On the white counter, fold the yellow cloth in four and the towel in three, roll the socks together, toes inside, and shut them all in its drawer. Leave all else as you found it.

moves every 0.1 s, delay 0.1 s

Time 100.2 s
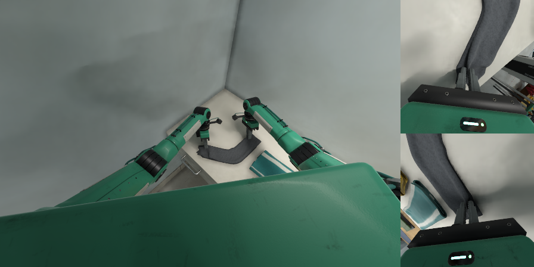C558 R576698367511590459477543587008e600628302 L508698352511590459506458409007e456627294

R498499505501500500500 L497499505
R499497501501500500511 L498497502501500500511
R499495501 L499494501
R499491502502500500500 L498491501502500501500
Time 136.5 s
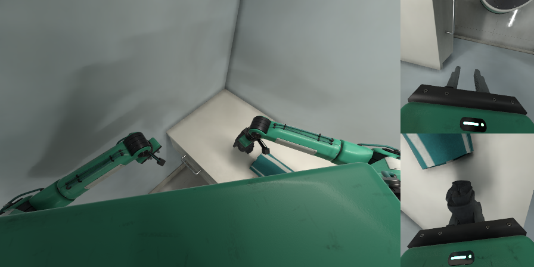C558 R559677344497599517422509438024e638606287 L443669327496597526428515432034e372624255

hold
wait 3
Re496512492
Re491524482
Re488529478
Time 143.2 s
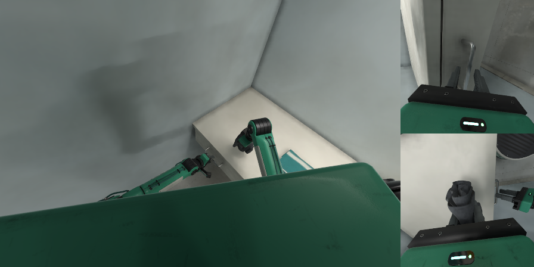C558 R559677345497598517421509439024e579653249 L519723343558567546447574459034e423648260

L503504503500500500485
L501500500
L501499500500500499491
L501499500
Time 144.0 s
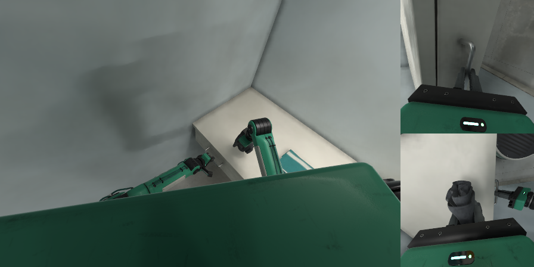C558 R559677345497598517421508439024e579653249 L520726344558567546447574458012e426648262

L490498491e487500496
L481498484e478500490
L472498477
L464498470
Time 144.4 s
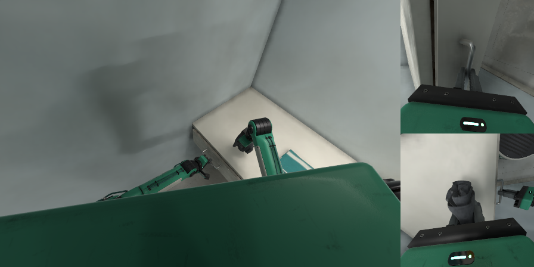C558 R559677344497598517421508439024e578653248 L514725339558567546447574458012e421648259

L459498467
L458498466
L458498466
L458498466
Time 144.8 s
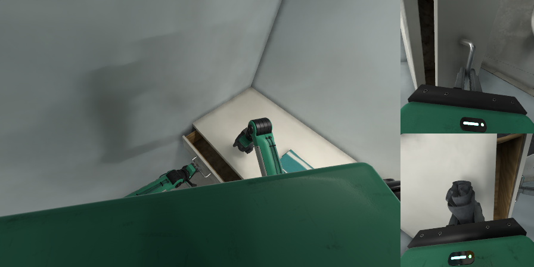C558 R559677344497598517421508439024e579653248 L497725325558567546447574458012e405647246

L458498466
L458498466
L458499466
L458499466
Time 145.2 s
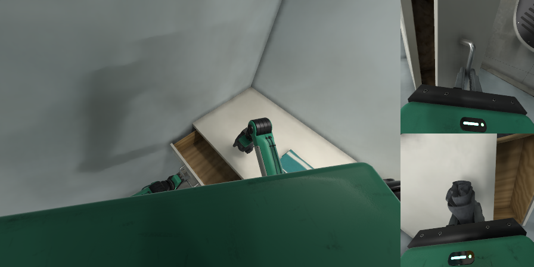C558 R559677344497598517421508439024e579653248 L478725311558567546447574458012e389641234

L457499465
L459499467
L462499470500500500500
L472499478
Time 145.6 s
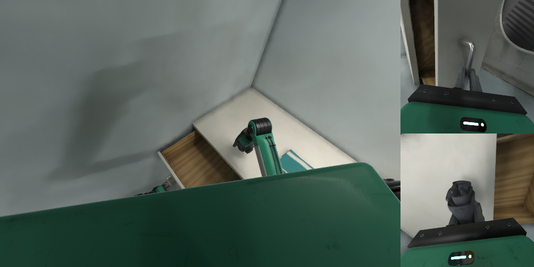C558 R559677345497598517421509439024e579653249 L460725297559567546447574459012e375631225

L482499485
L492499493
hold
hold
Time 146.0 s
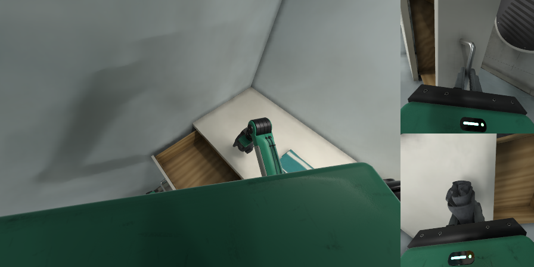C558 R559677345497598517421509439024e579653249 L454725292559567546447574459012e370626222

R494500495
R486500489499500500500
R475501481498500500500
R465502475497500500500
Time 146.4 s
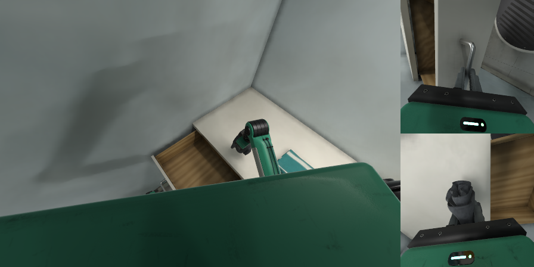C558 R555677342497599516421508439024e577653248 L454725292559567546447574459012e370626222

R459503471497500499500
R457504469497500499500
R457503469497500500500
R457503468497500500500
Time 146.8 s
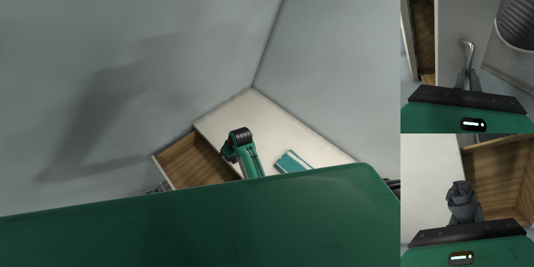C558 R537679329499599512421506439024e569654241 L454725292559567546447574459012e370626222

R456503468497500500500e473498482
R456504469496500500500
R456503469496500500500
R457504469496500500500
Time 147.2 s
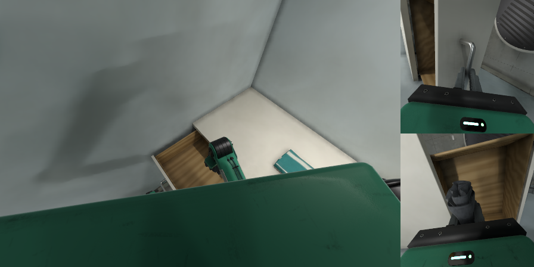C558 R518681316499600507421504439024e559653233 L454726292559567546447574459012e370626222

R458508469497500500500
R460515470497500500500
R465525474497500500500
R471534479e502500499
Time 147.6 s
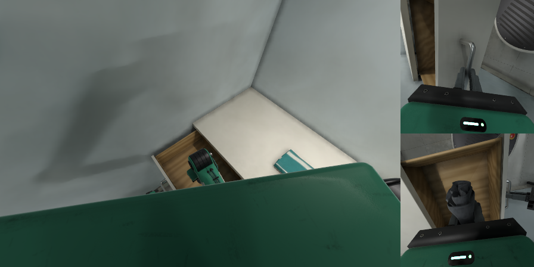C558 R499686303500600502421501438024e550651226 L454726292559567546447574459012e370626222

R481543485499499501500e511502504
R491549492499500501500e507502503
R497552496
R500552499
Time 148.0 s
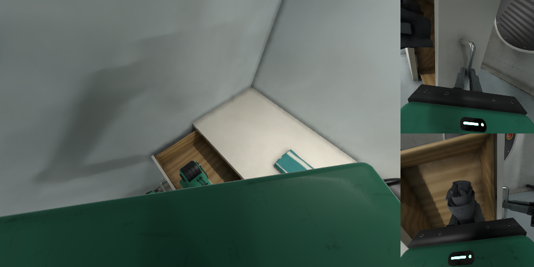C558 R491706298500600500421500438024e551651226 L454725292559567546447574459012e370626222

R501551500
R501552500
R502548500
R502543499
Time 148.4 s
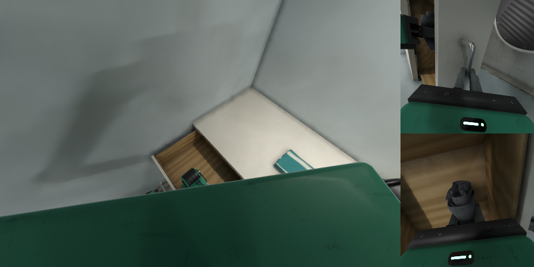C558 R491729298500600500421500438024e551652229 L454725292559567546447574459012e370626222

R501535500
R500528499500500500503
R500521500
R501514500500500501519
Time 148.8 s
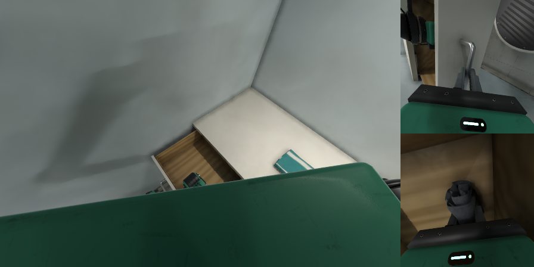C558 R492745298501600500421500438028e549652235 L454725292559567546447574459012e370626222

hold
R501499499501500500520
R500497499
R500496499500500500519
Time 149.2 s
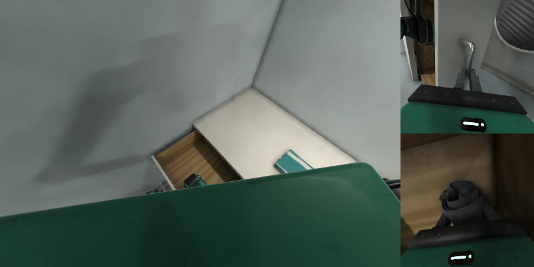C558 R492747298500600500421500438066e549652236 L454725292559567546447574459012e370626222

R501496500
R501497500
hold
hold
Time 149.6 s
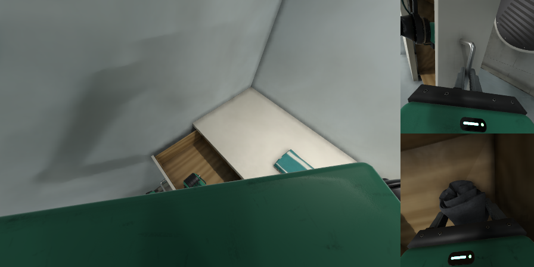C558 R492746298500600500421500438085e549652236 L454725292559567546447574459012e370626222

hold
hold
R501499499
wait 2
R501493500
R501486500
R500473499
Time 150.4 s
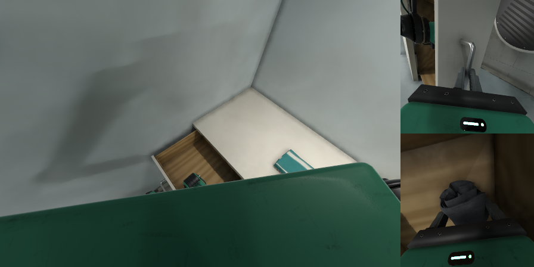C558 R492744298500600500421500438085e550652235 L454725292559567546447574459012e370626222

R500461499
R501452500
R502449500
R502448500
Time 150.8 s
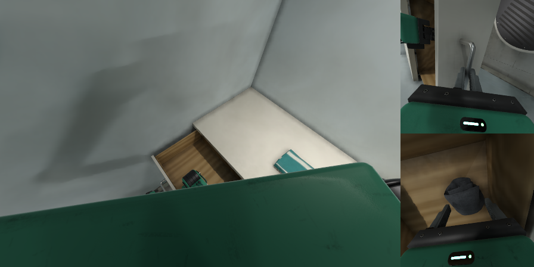C558 R491729298500600500421500438085e551652230 L454725292559567546447574459012e370626222

R502448500
R503448500
R506449500500501500497
R514452502500504500497
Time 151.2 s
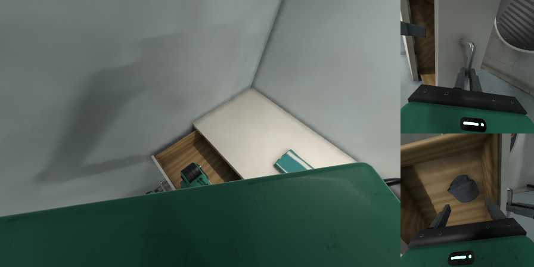C558 R492706298500600500421500438085e551651226 L454725292559567546447574459012e370626223

R524455504500508500500
R535464506500512500500
R544474507500515501495
R549485508500517501500
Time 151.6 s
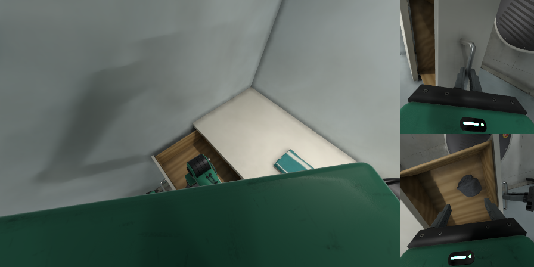C558 R501687300499600501415499448082e552650223 L454725292559567546447574459012e370626222

R551493509500518501500
R552496508500519501500
R552497508500519500495
R552497509500519500500
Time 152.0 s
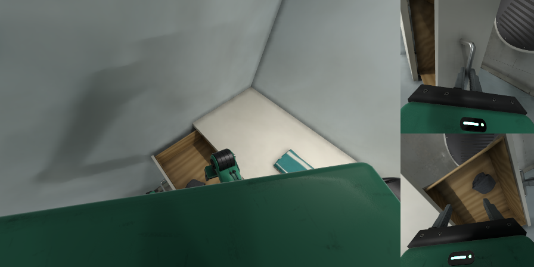C558 R523682304496600501404497473077e557649218 L454725292559567546447574459012e370626222

R552498509501519501497
R552497508501519501500
R553497508500519501497
R552497509500519501500
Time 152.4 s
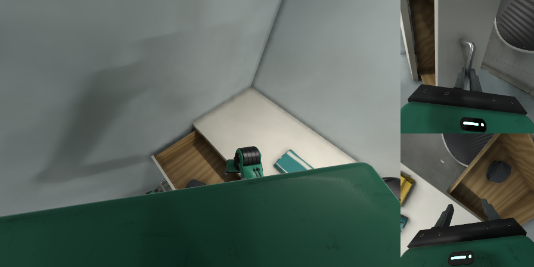C558 R545681308495600503400495501069e560649216 L454725292559567546447574459012e370626223

R551497509501519501497
R551498507501519501500
R552498505501519501500
R551498499501518501500
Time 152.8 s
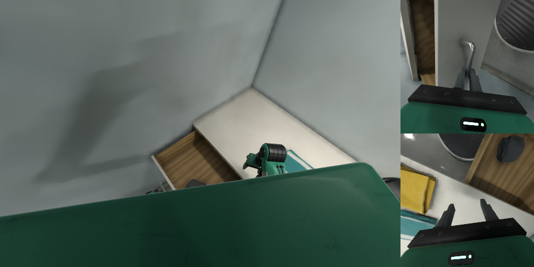C558 R568680311494600505405493530063e561650219 L454725292559567546447574459012e370626222

R551500491500517501497
R546502480501516502500
R541503471501515502500
R536504463501513502500
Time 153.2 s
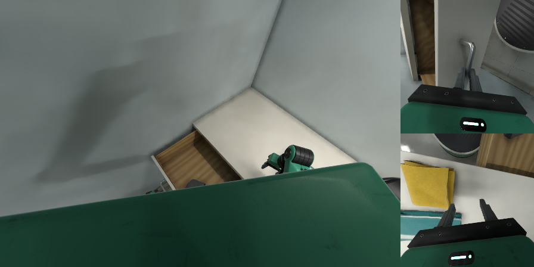C558 R589680308492599508416489554060e564650219 L454725292559567546447574459012e369626222

R531505460502511503500
R529506457502510503500
R528507457501509503500e491488475
R524512463501508502500e491490481
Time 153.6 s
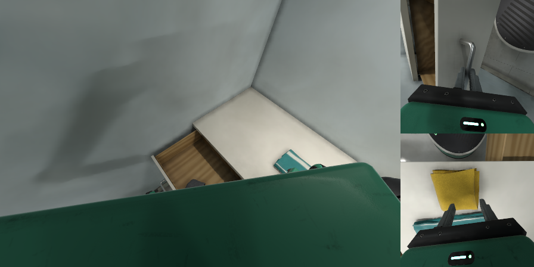C558 R604683291489599512428484567060e562645207 L454725292559567546447574459012e369626223

R518516472501507502500
R511518482500504501500
R506516492500502500500
R502511498
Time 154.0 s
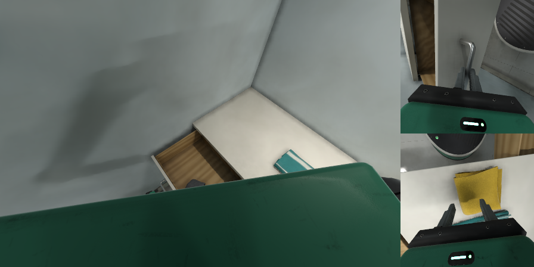C558 R612689279487598514435481574060e559642200 L454725292558567546447574459012e369626223

hold
hold
hold
hold
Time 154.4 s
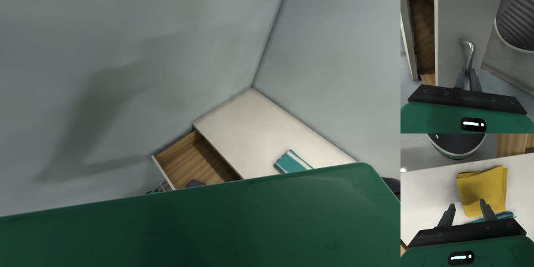C558 R612692278488598514436481574060e558642200 L454725292558567546447574459012e370626223

hold
hold
R501500500
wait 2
R500500500
R499504501
R498510502
R498514502
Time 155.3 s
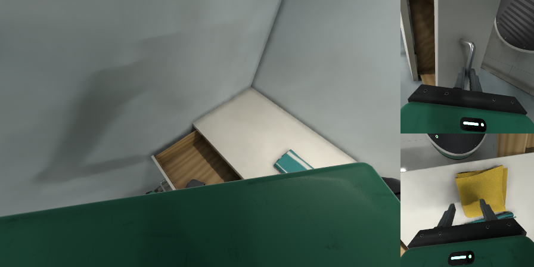C558 R612692279488598514436481574060e558642200 L454725292558567546447574459012e370626223

R498516501
R499512500
R500506500
R500503500
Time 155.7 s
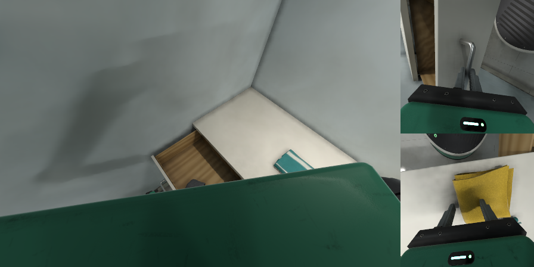C558 R611699279488598514436481574060e557642201 L454725292558567546447574459012e370626222

R500502500500500500488
R499501501501500501500
R497501503503500503486
R496501504505500504500
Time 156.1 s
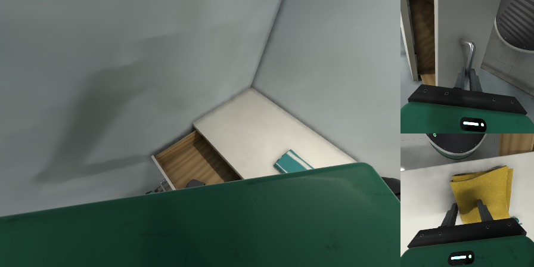C558 R611700280487598515436481574048e557643201 L454725292558567546447574459012e370626223

R496501505506500505490
R496501505507500506490
R496500505508500507490
R496500504506500506490
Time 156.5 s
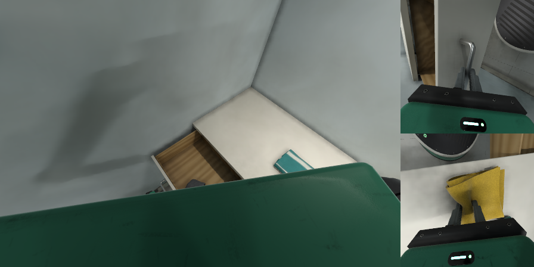C558 R609700282480595523438469572027e556643202 L454725292559567546447574459012e370626223

R498500503503500502490
R498500503501500500491
R498501502500500500492
R499501501500500500492
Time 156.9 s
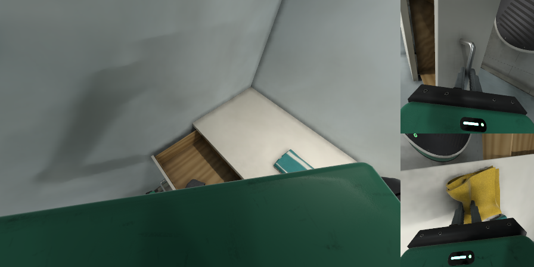C558 R607699284476593529439462570016e556643202 L454725292558567546447574459012e370626223

R500501501500500500493
R500502500499500500493
R501502500499500500493
R501501500
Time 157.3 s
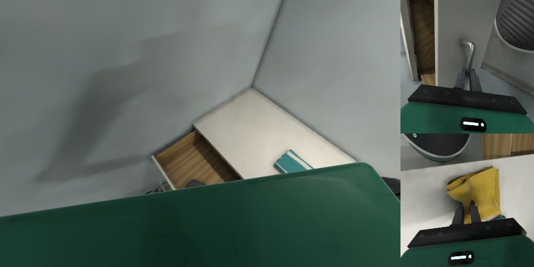C558 R607699284476593528439463570015e556643202 L454725292558567546447574459012e370626223

hold
hold
hold
R501493501499500499500
R501483502498501498500
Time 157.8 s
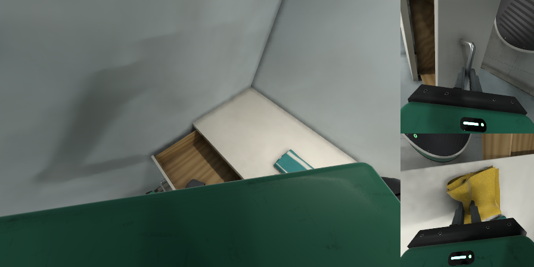C558 R607699284476593528439463570015e556643202 L454725292559567546447574459012e370626223

R499469506495502496500
R495459511494503495500
R483461520495503496500e512503504
R470470527497502498500e508504508
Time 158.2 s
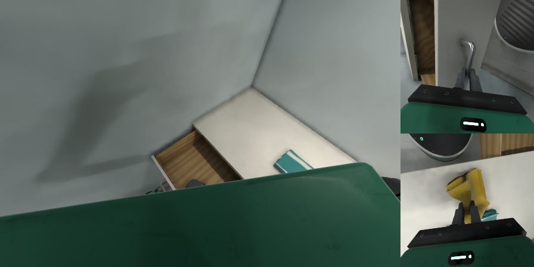C558 R605685288483596522440472575014e557643203 L454725292558567546447574459012e370626223

R462478531e498507516
R458483533e502507516
R455486532e500507517
R454488529500500501500e492507520
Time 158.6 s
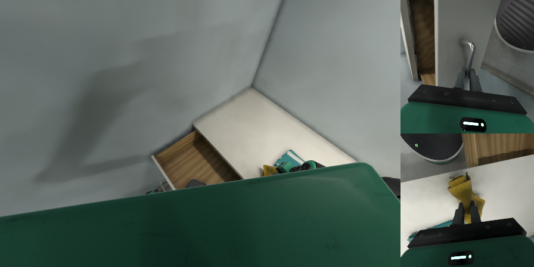C558 R588676302485597520440475576014e559646208 L454725292558567546447574459012e370626222

R451490526e496506517
R450493521499500502500e494504514
R448495517e485503514
R446497514499499502500e491502510
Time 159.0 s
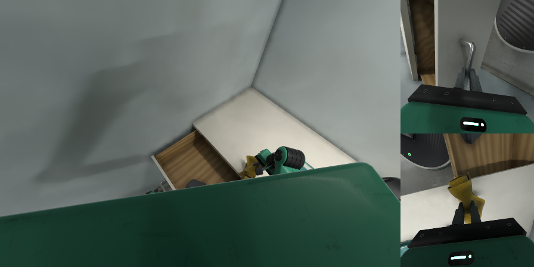C558 R566672313483597519441474576014e556649215 L454725292558567546447574459012e370626222

R445499510499499502500e494502507
R445501507499500503500e497502506
R445502506499500503500e494502508
R445501506499500503500e496503512
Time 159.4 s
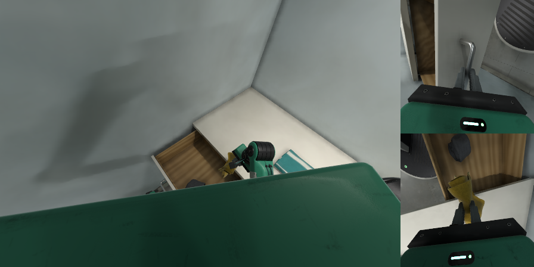C558 R541672317481597518441474576014e553649219 L454725292559567546447574459012e370626222

R444501505498500503500e493503514
R445501505498500503500e495503518
R444501506e491503519
R444502506499500503500e492503522
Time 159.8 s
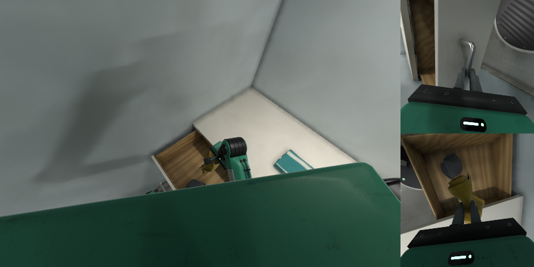C558 R516673320478596515442474577014e550651225 L454725292559567546447574459012e370626222

R445503507499500503500e495504526
R447506507499500503500e495503528
R448513509499500504500e497503530
R451520512499500504500e494501528
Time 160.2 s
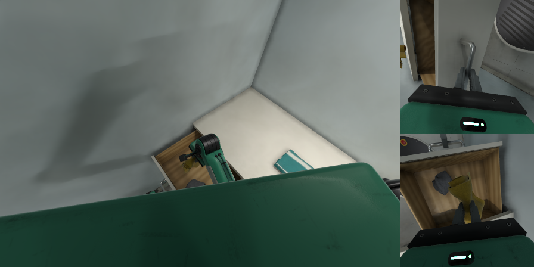C558 R492676324475596514442474578014e547652236 L454725292559567546447574459012e370626222

R458529515500501505500e498501528
R464537517500501505500e498500523
R473543518501501505500e494499517
R478546518501501506500e495498515
